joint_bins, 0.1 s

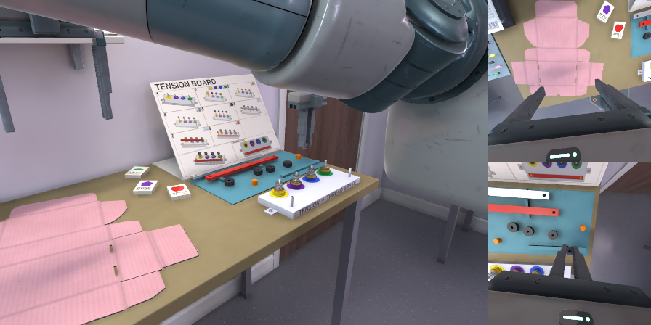R joints 86 43 -92 110 -95 86 -113, 570 -213 77, 1 0 -100, 0 -100 0, 17. L joints 137 74 -123 113 106 -98 36, 471 473 271, 0 0 -100, 0 -100 0, 128. Torso joints 673. Base. Camera -106 539 380, 75 -56 -35, -60 -80 0

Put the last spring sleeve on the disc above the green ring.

129 130 126 143 126 127 133 0 128 128 128 128 128 128 128 255 128 128 128 128
